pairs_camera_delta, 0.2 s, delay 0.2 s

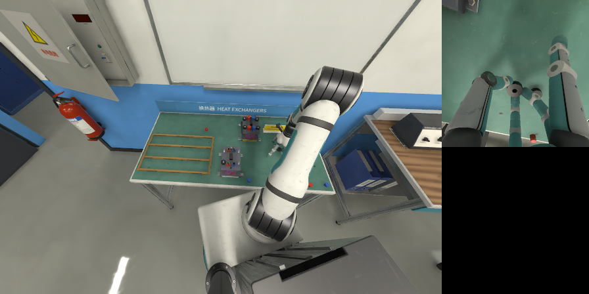R 378 12 947, 0 58 82, 79 50 -35, 24, tips 0 -21 146, 95 -31 143, 11 15 146, -12 16 146, -97 -32 142. Base. Camera 829, 0 -58 -82

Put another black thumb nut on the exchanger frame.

position x=-55 y=-24 z=-50 rotation rx=+0.0 ry=-10.3 rz=-14.5 grip=-15 thumb thumb_x=+0 thumb_y=+9 thumb_z=-4 index index_x=+5 index_y=-2 index_z=-4 middle middle_x=-4 middle_y=-7 middle_z=-4 ring ring_x=+5 ring_y=-9 ring_z=-5 little little_x=-2 little_y=-1 little_z=-1 | base forward=+0 left=+0 turn_left=+0.0
